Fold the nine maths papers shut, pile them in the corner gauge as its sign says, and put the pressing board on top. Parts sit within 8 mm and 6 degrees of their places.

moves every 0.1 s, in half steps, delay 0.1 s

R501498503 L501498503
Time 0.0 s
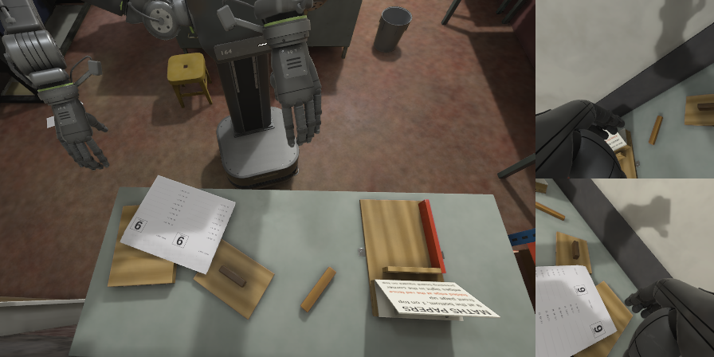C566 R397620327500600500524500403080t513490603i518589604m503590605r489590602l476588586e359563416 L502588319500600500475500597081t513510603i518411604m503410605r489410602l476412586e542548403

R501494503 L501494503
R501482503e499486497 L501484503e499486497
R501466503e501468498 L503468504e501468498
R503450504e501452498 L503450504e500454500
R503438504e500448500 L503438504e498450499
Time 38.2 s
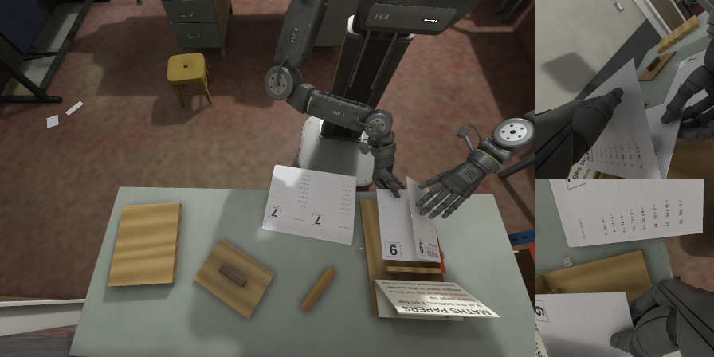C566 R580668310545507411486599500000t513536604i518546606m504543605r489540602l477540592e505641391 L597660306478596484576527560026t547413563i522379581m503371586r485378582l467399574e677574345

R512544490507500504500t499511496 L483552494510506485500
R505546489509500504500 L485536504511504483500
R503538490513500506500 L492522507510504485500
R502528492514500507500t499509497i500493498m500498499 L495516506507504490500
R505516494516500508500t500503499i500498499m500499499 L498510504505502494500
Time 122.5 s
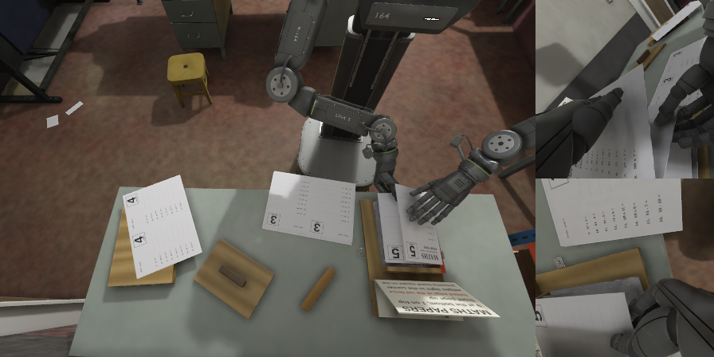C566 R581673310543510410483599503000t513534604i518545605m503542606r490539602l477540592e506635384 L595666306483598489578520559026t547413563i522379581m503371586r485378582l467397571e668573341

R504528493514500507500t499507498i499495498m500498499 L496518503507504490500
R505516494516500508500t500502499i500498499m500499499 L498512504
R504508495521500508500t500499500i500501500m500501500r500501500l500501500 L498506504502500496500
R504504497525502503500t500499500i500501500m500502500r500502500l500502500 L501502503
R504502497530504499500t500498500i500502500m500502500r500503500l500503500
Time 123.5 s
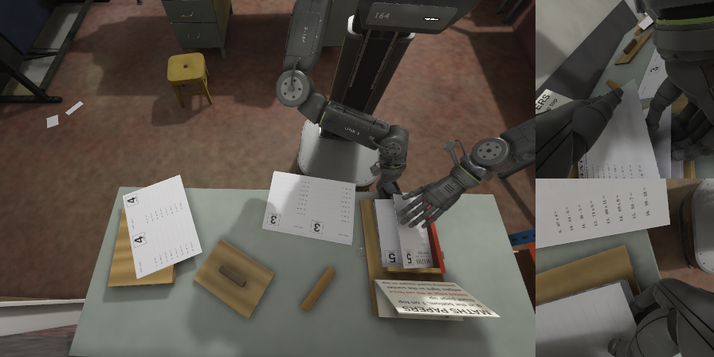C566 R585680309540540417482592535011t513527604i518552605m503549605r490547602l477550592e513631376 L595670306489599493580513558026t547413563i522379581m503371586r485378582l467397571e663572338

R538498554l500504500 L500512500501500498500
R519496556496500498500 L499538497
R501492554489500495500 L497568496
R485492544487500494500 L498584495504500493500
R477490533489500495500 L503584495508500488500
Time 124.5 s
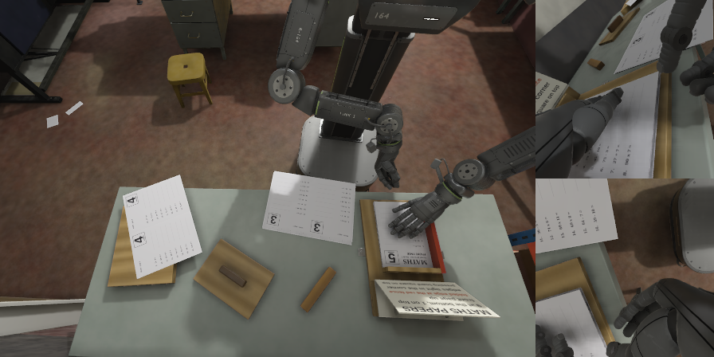C566 R583677324541533415486594530014t513526604i518553605m503553605r490553602l477555592e503635386 L597689303495600497581506559026t547413563i522379581m504370585r485378582l467397571e658587337

R448492497496500498500 L501500470501498498500e482498496
R462494495 L501498476m499502501
Lm498500500
Lm498501501
R499500502 Lm497501502
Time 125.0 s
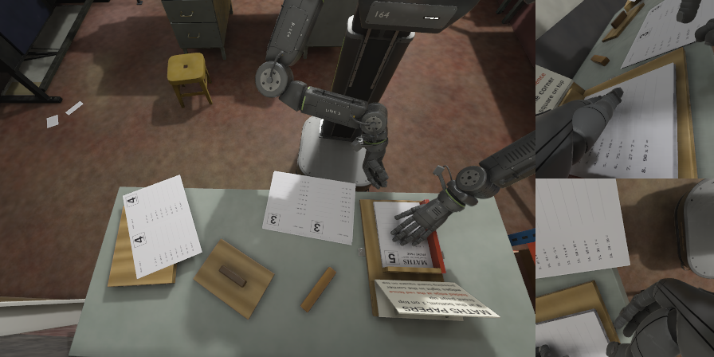C566 R575676324542531414486595528014t513526604i518553605m503553605r490553602l477555592e497633388 L597689299495600497581505559026t547413563i522379581m505370584r485378582l467397571e656587337

Lm498502502
hold
Lm498503502
hold
R497500501 Lm498503503
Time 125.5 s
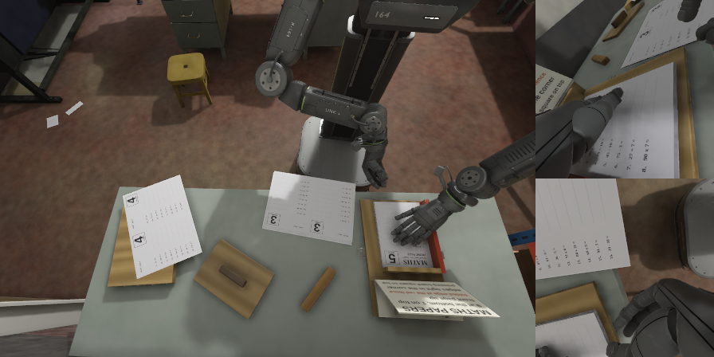C566 R575676324542531414486595528014t513526604i518553605m503553605r490553602l477555592e497633388 L597689298496600497581505559026t547413563i522379581m504371584r485378582l467397571e656587337

hold
Lm498504504
Lm498503503
hold
Lm499503504
R483498503500504500500 L499496502496500503500
R454498504502512501500 L496488503490498511500m499502504
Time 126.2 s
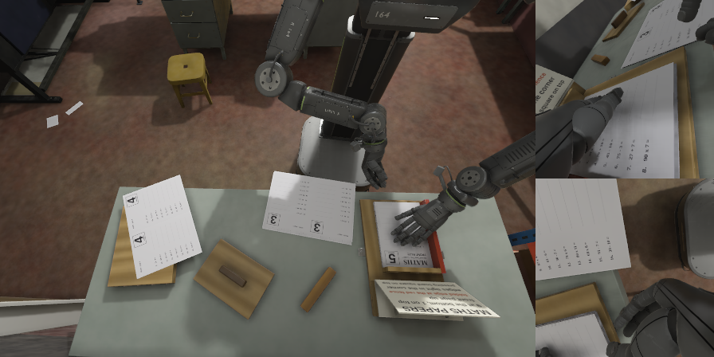C566 R574676324541531414487595528014t513526604i518553605m503553605r490553602l477555592e496633388 L597689298495600497581506559025t547413563i522379581m503371585r485378582l467397571e657587337

R420498508504520500500 L489470508487492518500m499503504
R397498510504526500500 L475446519483484521500m501500500
R382498509505528498500 L461446525482484523500m501498498
R376498508505530498500 L451472532483490521500
R376498508505530498500e437474547 L441502534483496521500
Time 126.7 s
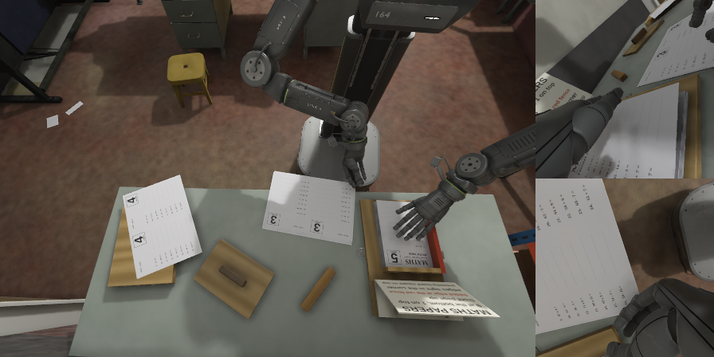C566 R552676325525534409493594533014t513526604i518553605m503553605r490553602l477555592e484628396 L591681302482597484573524564026t547413563i522379581m503371586r485378582l467397571e662587339

R376498508504530500500 L435520537481498520500m500499498e493580514
R376498508504530500500 L430526539481498522500e490592520
R376498508504530500500 L429526541480498523500
R376498508504532500500 L429528541480500523500m500499498
R377498507506532501500 L430528539480500523500
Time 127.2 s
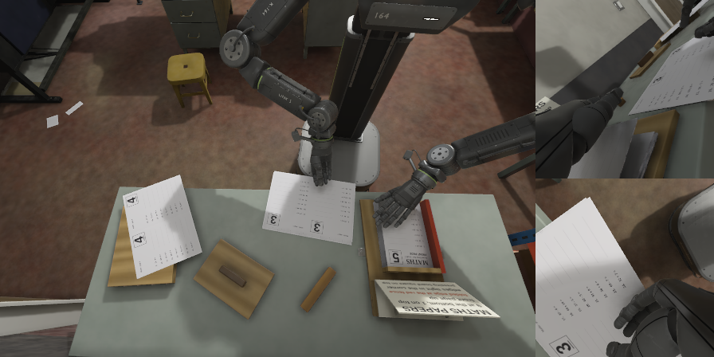C566 R524676326505537407501593538014t513526604i518553605m503553605r490553602l477555592e472621406 L576686309467590470567544560025t547413563i522379581m503373588r485378582l467397571e659605342

R377498507506530501500 L427528540480500523500
R377498507504530500500 L427528540480498523500
R376498508504530500500 L430528539480498523500e439570528
R376498508504532500500 L435526537481498522500e437564529
R377498511507534499500 L442522532482500518500e440554527
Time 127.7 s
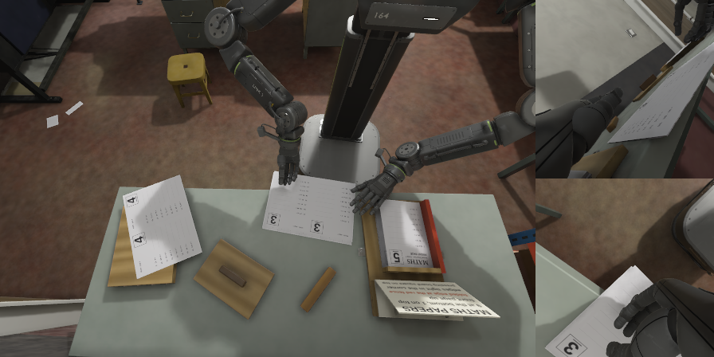C566 R496676328484541410511591540014t513526604i518553605m503553605r490553602l477555592e464612414 L560692317453577458557563552025t547413563i522379581m503373589r485378582l467397571e648621348

R378500512507536499500 L454518526486500515500e450542525
R379500515507536499500 L471512519490500511500
R379500515506536501500 L486506511
R379500515506538501500
R378500514506538501500
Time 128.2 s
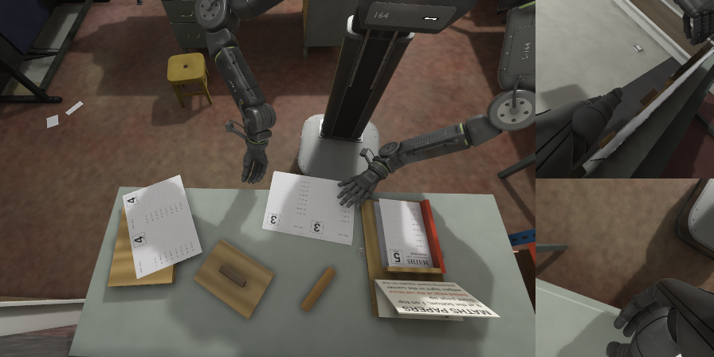C566 R468677331461546420523589540014t513526604i518553605m503553605r490553602l477555592e460605418 L553695320448571452552571548025t547413563i522379581m503373589r485378582l467397571e641627352

R378502512507536499500
R377504507507532499500
R381506502504526500500 L502498501
R386508496502520501500
R400512491502512501500
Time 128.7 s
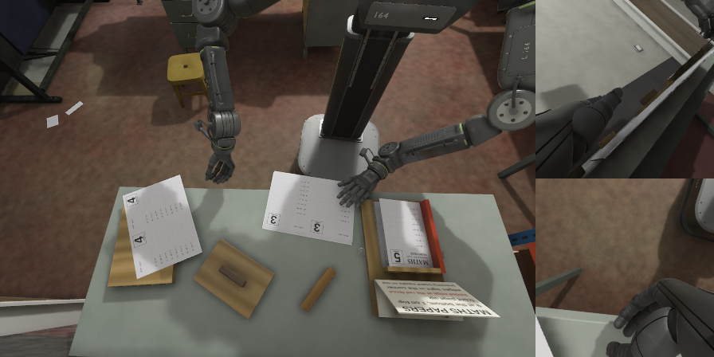C566 R440678332444550433532587538014t513526604i518553605m503553605r490553602l477555592e460604417 L553695320448571452552571548025t547413563i522379581m503373589r485378582l467397571e641627352

R416516486
R438518485
R460518487
R478514491
R491508496
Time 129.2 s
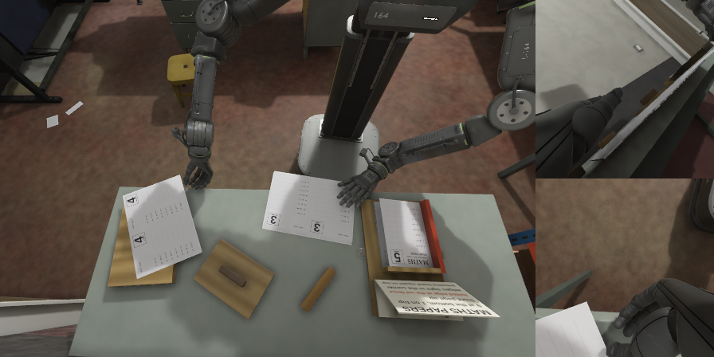C566 R426683329443550435533587538014t513526604i518553605m503553605r490553602l477555592e462607411 L553695320448571453552571548025t547413563i522379581m503373588r485378582l467397571e641627352

hold
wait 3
R504498502500502500500
R504496500
hold
hold
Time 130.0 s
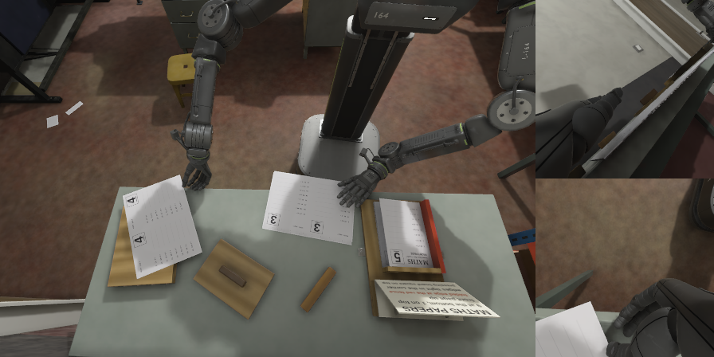C566 R426683329442550435533587537014t513526604i518553605m503553605r490553602l477555592e463608410 L553695320448571453552571548025t547413563i522379581m503373588r485378582l467397571e641627352

hold
R485498495
R466498488
R457498483
R460498487498500504500
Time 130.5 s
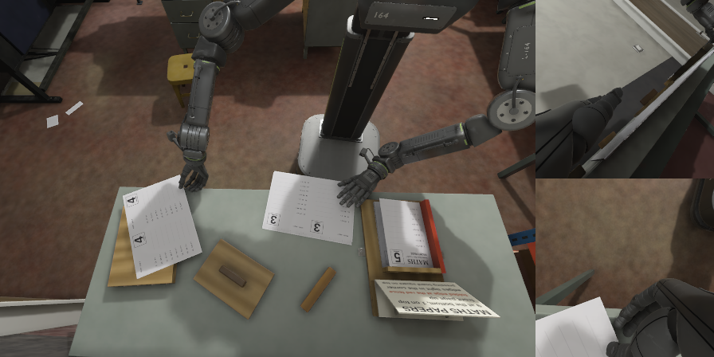C566 R421683327442550436533587537014t513526604i518553605m503553605r490553602l477555592e464609407 L553695320448571452552571548025t547413563i522379581m503373588r485378582l467397571e641627352

R475494492488500512500
R489488499476500522500t500502501i500497500m500497500r500497500l500496500
R498484504469500527500t500504501i500495500m500495500r500495500l500494500
R505480504465500530500i500494500m500495500r500495500l500494500
R505482503466500528500t500506500i500494500m500494500r500495500l500494500
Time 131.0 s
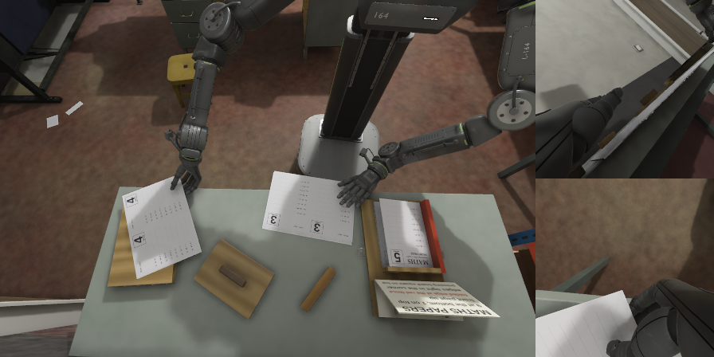C566 R417680326436530429520595523007t513529605i518549606m503549605r490549602l477550592e463609411 L553695320448571452552571548025t547413563i522379581m503373588r485378582l467397571e641627352

R506482501469500527500t500506500i500494500m500494500r500495500l500494500
R506484501476498522500t500506500i500494500m500494500r500495500
R504482502480498517500t500504499i500497499m500498499r500496500
R501476503485500513500t500508497i499495498m500498499r500494500l500495500
R504470502488500510500t501513494i499495497m501498498
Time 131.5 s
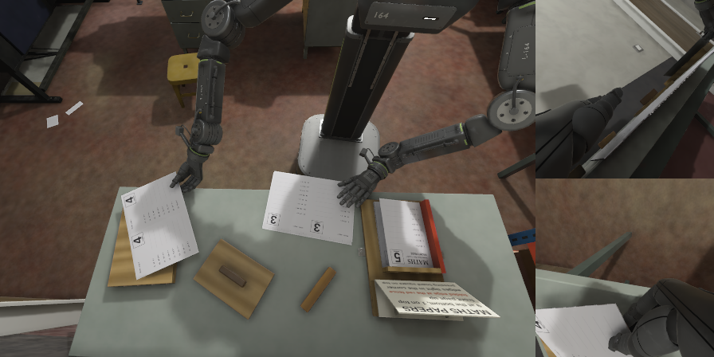C566 R418676326434507426505600505000t513532605i518542605m503543605r489542603l476543592e463612417 L553695320448571453552571548025t547413563i522379581m503373588r485378582l467397571e641627352

R513456506491500509500t501515494r500498499
R526444510492498507500r501497498
R552444516495494506500t501513495
R578450518497488505500r500498499
R599464512498478504500r500499499
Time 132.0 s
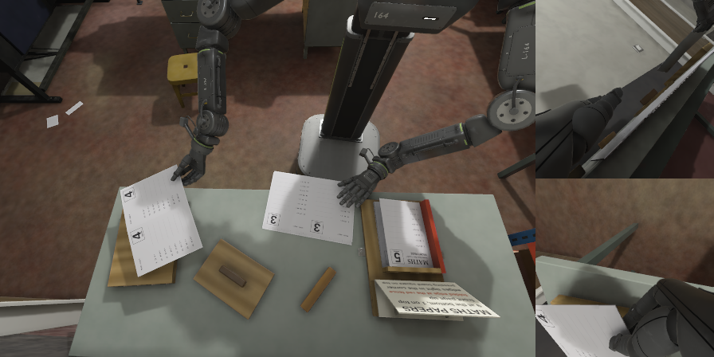C566 R425666328436500424500600501000t513533605i517542605m504543604r490541602l476540592e460607424 L553695320448571453552571548025t547413563i522379581m503372588r485378582l467397571e641627352

R607476508498468504500
R607486503499460502500
R606490503501458503500
R605494500501456503500
R606496501501456503500
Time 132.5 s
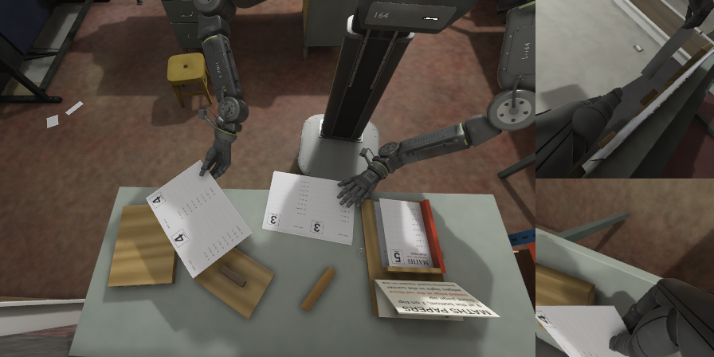C566 R449662328458499409498600500000t513533605i517542605m504543604r489541602l476540592e458602429 L553695320448571453552571548025t547413563i522379581m503372587r485378582l467397571e641627352

R609498500501456503500
R615498502501456503500
R616498503501456503500
R619498502499458502500
R617498502499458502500
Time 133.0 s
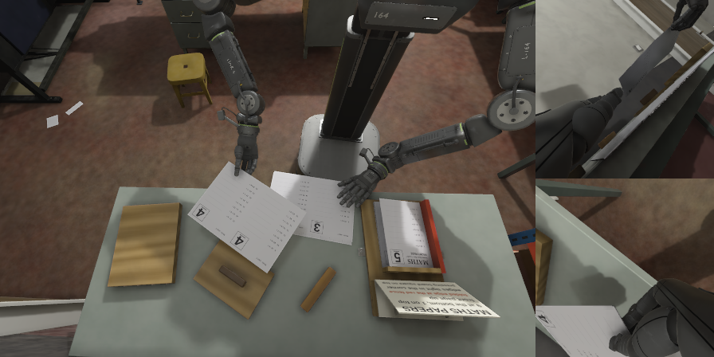C566 R474662328490499401496600500000t513533605i517542605m504543604r489541602l476540592e458602430 L553695320448571452552571548025t547413563i522379581m503372587r485378582l467397571e641627352

R617500502501458503500
R611500501501458503500
R602498501501462503500
R589498501500468500500
R571498501500474500500
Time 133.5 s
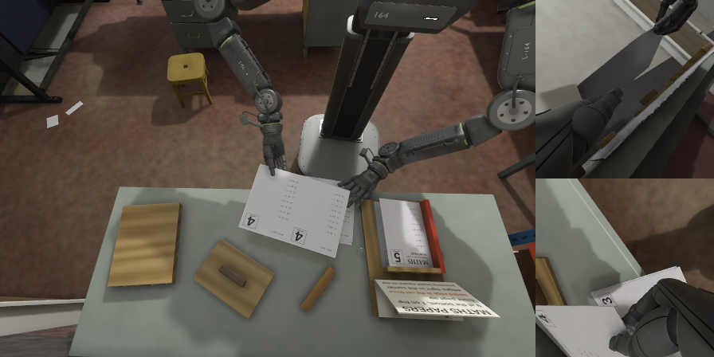C566 R498662328519500402495600499000t513533605i517542605m504543604r489541602l476540592e459605427 L553695320448571452552571548025t547413563i522379581m503372587r485378582l467397571e641627352

R547498500500482500500
hold
R508498502 Lm500498498
hold
Lm500498498
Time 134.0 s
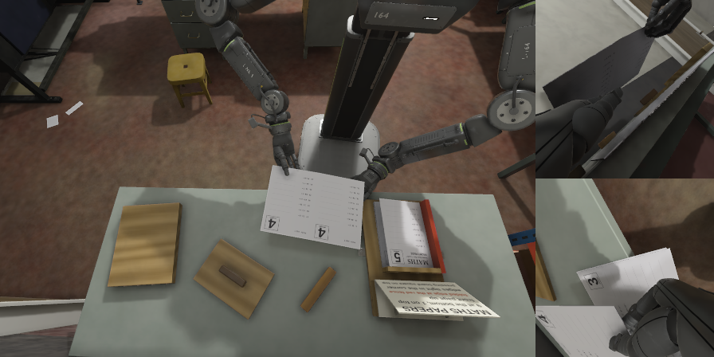C566 R504662328526500403495600499000t513533605i517542605m504543604r489541602l476540592e460606425 L553695320448571453552571548026t547413563i522379581m503370585r485378582l467397571e641627352

R504498502 L506494501
R517496497t502514495i500497498 L523474498504500495500
R536492495500498500500 L546450498508498493500
R558488490502496501500 L572428495510498489500
R572486489 L588422494510498489500e599424475
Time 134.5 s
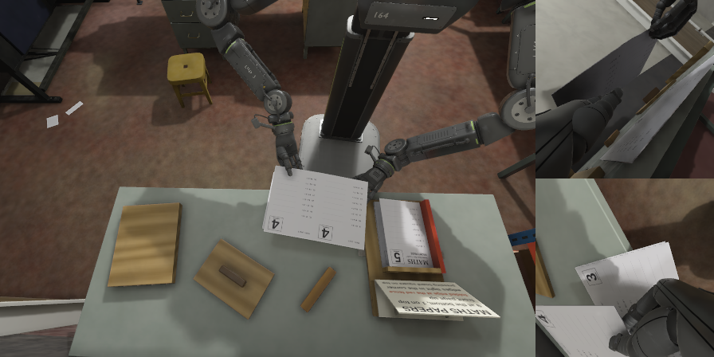C566 R509662327527500404495600499000t513533605i518542605m504543604r489541602l476540592e461608423 L559688320451575455555567551026t547413563i522379581m503370585r485378582l467397571e650621349

R571486488502496501500 L584430492509498491500e588426483
R562488488 L572442493508500493500
R554492491501496498500 L561452494507500495500
R554492491501496498500 L561454494505500494500
R568492489503494499500 L572444493508500493500
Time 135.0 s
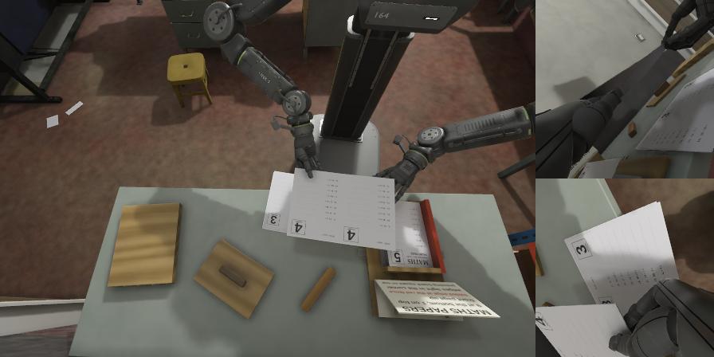C566 R523659324530501405495600500000t513533605i518542605m504543604r489541602l476540592e464614417 L575675318456580459558560555026t547413563i522379581m503370585r485378582l467397571e667608347

R583492485502494501500 L583430489510500489500
R596492482502494501500 L583418485512500488500
R600496482502494501500 L573412482512500488500
R600498482503494499500 L557414483512500488500
R599500484503494499500 L544420483510500489500e539414517
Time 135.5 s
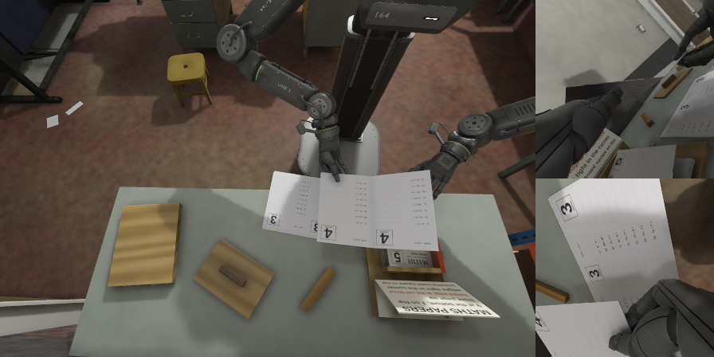C566 R543659320534503406495600501000t513533605i518542605m504543604r489541602l476540592e474624406 L592659315463587466563550559026t547413563i522379581m503371585r485378582l467397571e684589351

R598500486503492499500 L533434483511502487500
R600504486502492501500 L524448483511502487500
R600506486500492500500e572540453 L518466482512504488500
R599506484500494500500e576538455 L511484481512506488500
R596512480503494499500e577532455 L509506478511508487500
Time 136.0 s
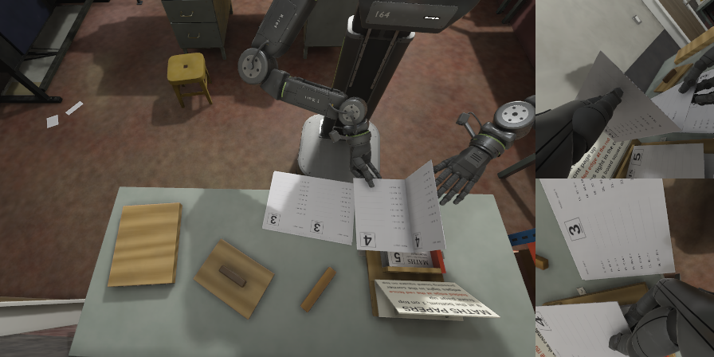C566 R565660316539504408495600502000t513533605i518542605m504543604r489541602l476540592e489632395 L598649311471592474568539562026t547413563i522379581m503371585r485378582l467397571e686575352

R591518478504494500500 L506528474511508487500
R572534480504496500500 L502552472511508487500
R548548483505498503500 L496568476511508487500
R526552488505500503500 L488572483509508486500
R512548490505500503500 L480566490510508485500
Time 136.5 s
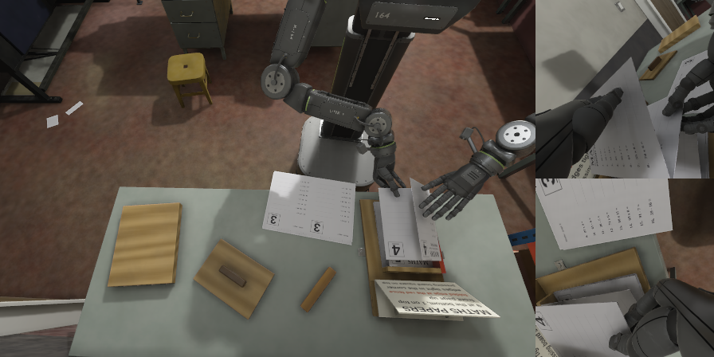C566 R579668311541507409494600505000t513533605i518543606m504543604r489541602l476540592e502636388 L598660305478596484575527560026t547413563i522379581m503371585r485378582l467397571e678576346

R506544492508500502500 L478550500511506483500
R504544491510500503500 L479534506512504484500
R504538491511500505500 L486520506509504486500
R504528493513498506500t500510497i500497499 L490514506507502490500
R503516495516500508500t500503499i500499500m500499500r500499500
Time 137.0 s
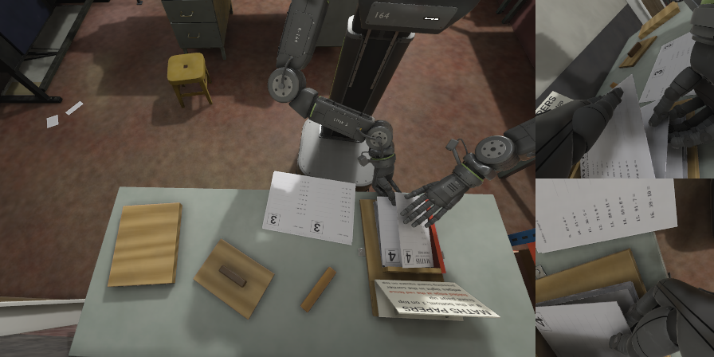C566 R581677309541515410491599512000t513533605i518543606m504543604r489541602l476540592e507637386 L595669306488599492580515558026t547413563i522379581m503371585r485378582l467397571e665572339

R504508495521500508500t500499500i500501500m500501500r500501500l500501500
R505502498522500509500t500499500i500502501m500502500l500502500 L499500502
R505500498525500508500t500499500i500502501m500503500r500502500l500503500
R507500499525500508500t500498500i500503501m500503500r500503500l500503500
R508500502525502508500t500495499i500507500m500506500r500507500l500506500 L501500503
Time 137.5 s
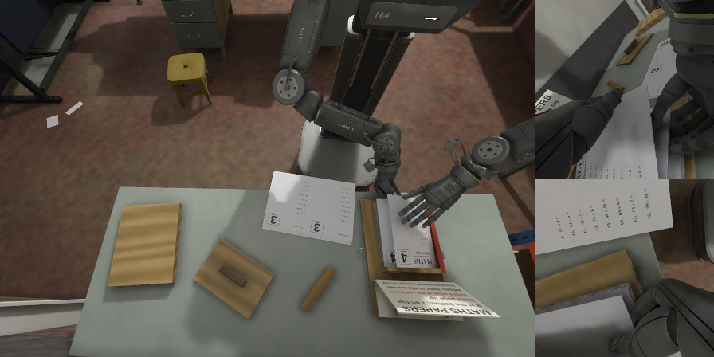C566 R582679308539532414485595529002t513531605i518545606m504545604r489543602l477543592e510634380 L595669306489599493580513559026t547413563i522379581m503371585r485378582l467397571e664572339

R521498512520502505500t500492499i500511499m500507500r500510500l500512500 L501502503
R533498527515502505500t500495500i500508499m500508501 L499502502501500498500
R539498543t500499500m499507501 L498504499
R537498552i500501499m499507502 L498512499
R519496556496500498500m500501501 L499538497
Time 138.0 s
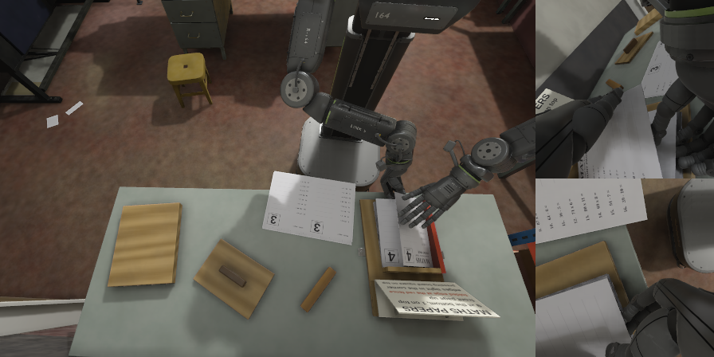C566 R588679314537542417482591538016t513525604i518554605m503555605r489553602l477554592e515634378 L595670306490599493580512559026t547413563i522379581m503371585r485378582l467397571e663572338

R501492554491500496500m500499500e480522532 L500566496501500498500
R485490544487500494500 L500584496504500493500
R477490533489500495500 L501584494508500488500
R472490522491500496500m500499500 L507566495
R467492517493500496500 L512542493504500493500e479526497
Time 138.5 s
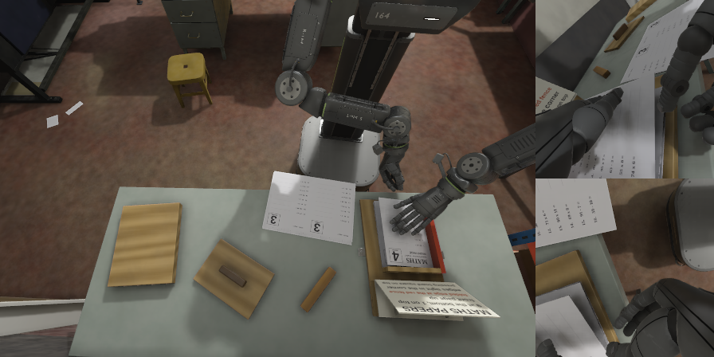C566 R586677323538535415485594532015t513526604i518553605m503554605r489553602l477555592e509637385 L595686304495600497581506559026t547413563i522379581m503371585r485378582l467397571e658584337

R461492512493500496500 L513520491e496518500
R455492509 L510506485e496508500
R450494502496500498500 L506502474m500501500e496506500
R448492497 L503500470e490508497
R462496495 L501500476e492506498
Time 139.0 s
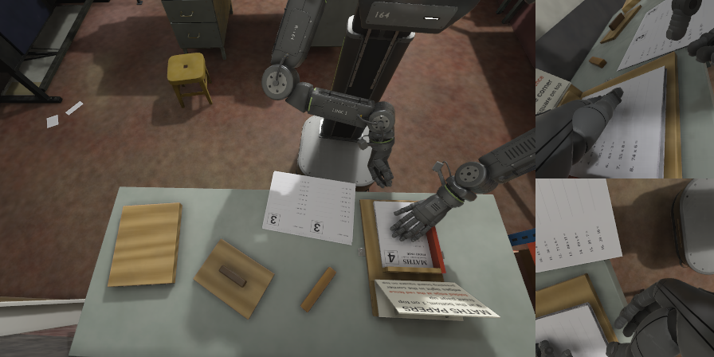C566 R576676324539532413487595529014t513526604i518553605m503553605r489553602l477555592e500635389 L597689300496600497581505559026t547413563i522379581m506370585r485378582l467397571e657587337

R479496497498500499500 Le494504499
Lm497501501
Lm496500499
R501500503 Lm496501500
R496500505 L502500501500498500500m495500499
R474500521495504497500 L499492502495496506500m495500498
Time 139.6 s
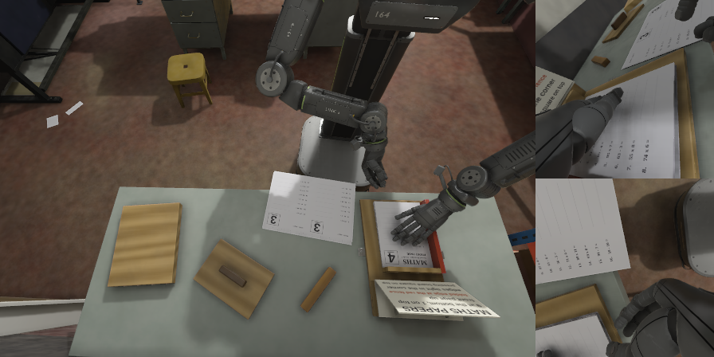C566 R574676324539531413487595528014t513526604i518553605m503553605r489553602l477555592e497634389 L597689298495600497581506558025t547413563i522379581m506371586r485378582l467397571e657587337

R446502538487510494500 L496480505490494515500m495500498
R417504555482514491500 L482458514486488520500m497499497
R399504562480516490500 L469442527483484521500m501497496
R389504564480514490500 L452450552485486517500m503497497
R383506558482514491500 L441474576489492514500
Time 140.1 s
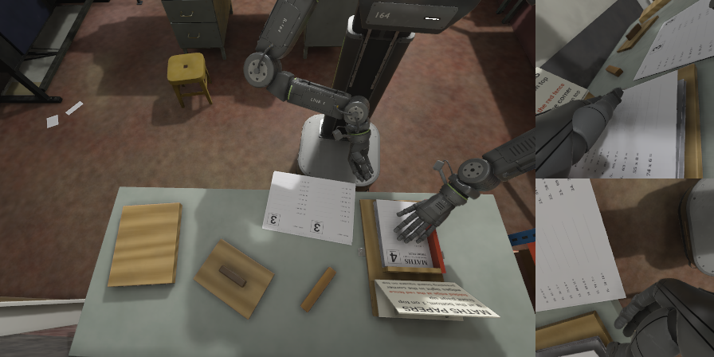C566 R559676332533520408494598519014t513526604i518553605m503553605r489553602l477555592e483633406 L594682301484598487575520563025t547413563i522379581m501372587r485378582l467397571e662586338

R379508552484512492500 L435496593489498513500
R378508545487510494500 L431506600489500513500m500498498e490558506
R376508540491506496500 L430508602489500513500e497576514
R377506533 L430512602489500513500e499594524
R382508527 L429514599488500516500e487600527
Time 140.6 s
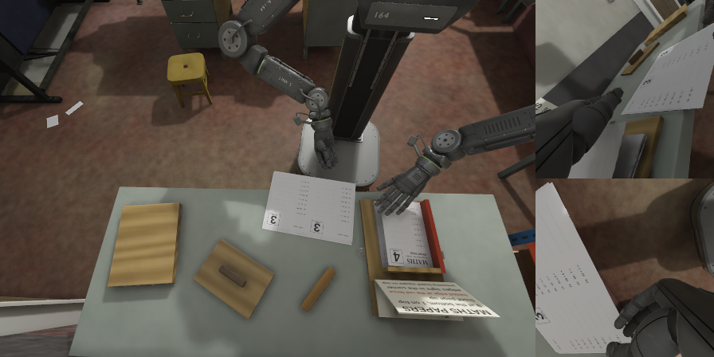C566 R532677343526509404501600510014t513526604i518553605m503553605r489553602l477555592e467619424 L579681321476595479571532563026t547413563i522379581m503370585r485378582l467397571e660597340

R393508519 L429520599485500517500e482610538
R410508512 L428526596484500519500e468610542
R428506507 L429534595481500520500e456608545
R448506506 L428546587479500525500e440604551
R466504501 L431556578475500528500e432602558
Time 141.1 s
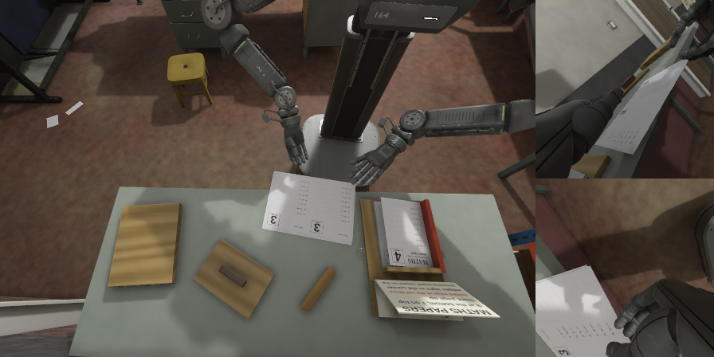C566 R511679346526509404501600509014t513526604i518553605m503553605r489553602l477555592e461608430 L562686341464588468566548558026t547413563i522379581m503370585r485378582l467397571e652621349

R482502500 L438566559473502532500e433598570
L449574540473502532500e440594582
R501498503 L466580519477500529500
L479584506481500522500
L488574497485500517500e451550569
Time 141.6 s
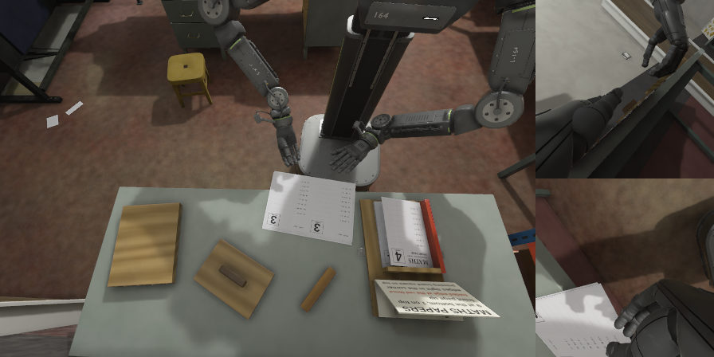C566 R508680346526509404501600510014t513526604i518553605m503553605r489553602l477555592e460607431 L550702350446570453552571547026t547413563i522379581m503370585r485378582l467397571e638640365

L495560496489502513500e461540561
L502538496e478524540
L504518497497500501500
hold
hold
